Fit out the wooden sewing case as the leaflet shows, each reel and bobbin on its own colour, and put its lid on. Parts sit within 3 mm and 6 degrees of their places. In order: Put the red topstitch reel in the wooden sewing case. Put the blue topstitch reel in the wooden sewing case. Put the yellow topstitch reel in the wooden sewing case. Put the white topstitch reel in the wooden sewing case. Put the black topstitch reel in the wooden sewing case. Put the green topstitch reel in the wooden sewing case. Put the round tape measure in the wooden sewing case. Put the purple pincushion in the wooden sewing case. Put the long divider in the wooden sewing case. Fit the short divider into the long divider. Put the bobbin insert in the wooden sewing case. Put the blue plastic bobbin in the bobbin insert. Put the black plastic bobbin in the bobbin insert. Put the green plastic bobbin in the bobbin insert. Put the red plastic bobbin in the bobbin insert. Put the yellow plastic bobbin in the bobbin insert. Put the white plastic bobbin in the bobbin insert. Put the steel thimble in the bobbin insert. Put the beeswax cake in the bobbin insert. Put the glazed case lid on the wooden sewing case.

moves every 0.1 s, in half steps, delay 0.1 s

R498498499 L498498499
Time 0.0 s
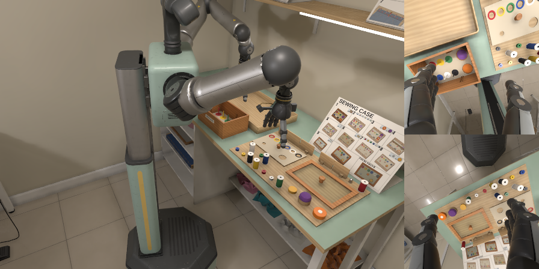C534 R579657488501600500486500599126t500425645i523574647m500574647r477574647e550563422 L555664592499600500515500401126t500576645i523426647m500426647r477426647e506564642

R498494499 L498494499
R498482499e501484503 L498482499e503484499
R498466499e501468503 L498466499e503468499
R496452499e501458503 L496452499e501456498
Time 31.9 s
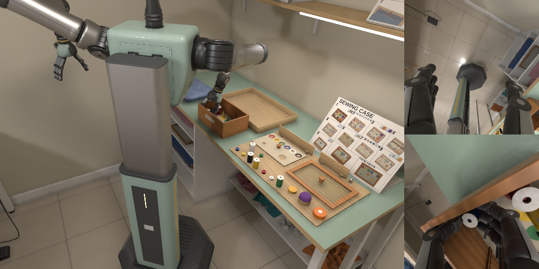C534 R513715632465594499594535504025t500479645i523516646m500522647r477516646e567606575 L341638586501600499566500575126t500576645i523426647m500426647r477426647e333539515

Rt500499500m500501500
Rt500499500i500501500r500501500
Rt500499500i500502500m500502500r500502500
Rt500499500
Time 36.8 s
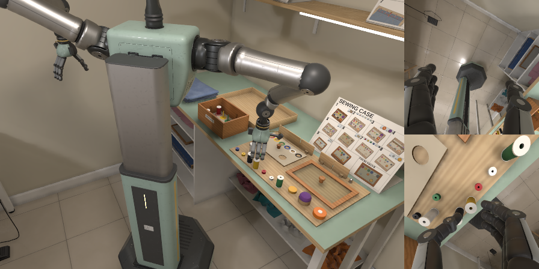C534 R571704514500600500477501403037t500472645i523526647m500526647r477526647e589586457 L342638585501600500566500576126t500576645i523426647m500426647r477426647e333539516

hold
hold
hold
R499500502
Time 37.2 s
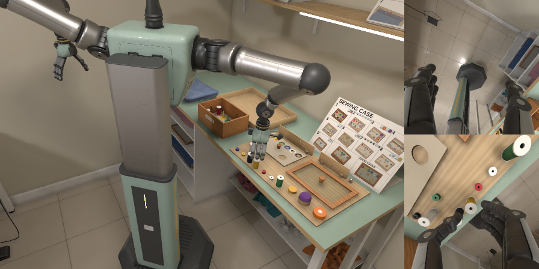C534 R571704514500600501477501403037t500472645i523526647m500526647r477526647e589586457 L342638585501600500566500575126t500576645i523426647m500426647r477426647e333539516

hold
R499500502
hold
hold
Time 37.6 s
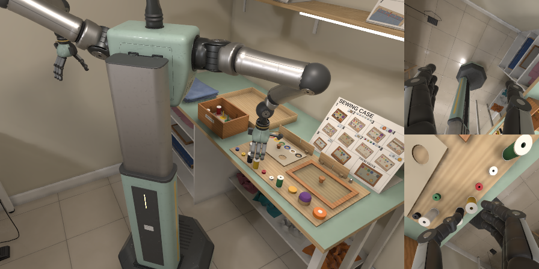C534 R571704515500600501477501403037t500472645i523526647m500526647r477526647e589587458 L342638585501600500566500575126t500576645i523426647m500426647r477426647e333539516

hold
R501512498e510496512
R501526498e521492529
R500536500e524494543
R502538501e528498545
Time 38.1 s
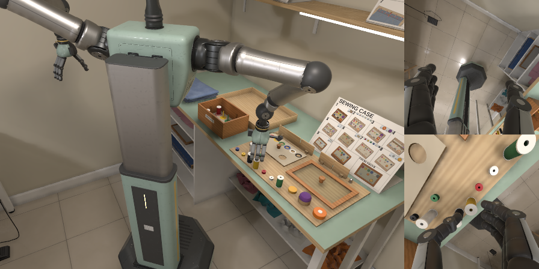C534 R571707514500600500477500403037t500472645i523526647m500526647r477526647e591586461 L341638585501600500566500576126t500576645i523426647m500426647r477426647e333539516

R503532499e522500538
R501520498500500500500e514500526
R498508499e504502512
R498502499
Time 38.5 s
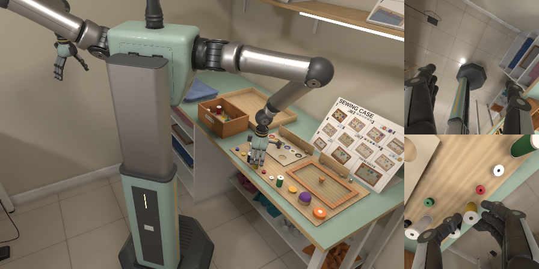C534 R571714515500600500477500403037t500472645i523526647m500526647r477526647e596586469 L342638585501600500566500575126t500576645i523426647m500426647r477426647e333539516

hold
Rt500502500i500498500m500498500r500498500
Rt500505500i500495500m500495500r500495500
hold
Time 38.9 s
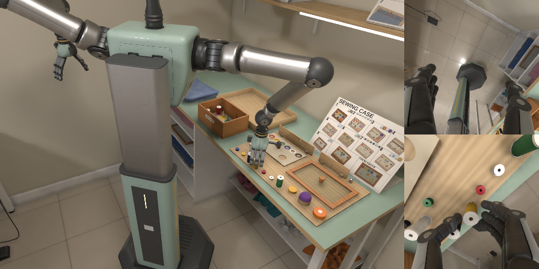C534 R571715515500600500477500403036t500473645i523526647m500526647r477526647e596586470 L342638585501600500566500575126t500576645i523426647m500426647r477426647e333539516

Rt500505500i500495500m500495500r500495500
Rt500505500i500495500m500495500r500495500
Rt500505500i500495500m500494500r500495500
Rt500502499i500499499m500498499r500499499
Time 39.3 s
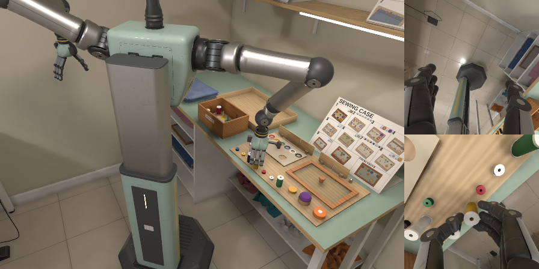C534 R571715515500600500477500403027t500477645i523520647m500521647r477520647e596586470 L342638585501600500566500576126t500576645i523426647m500426647r477426647e333539516

Rt500503498i500500499m500497498r500500499
R500496500
R500478500t500505499i500498500m500495499r500498500
R500456500e488478476
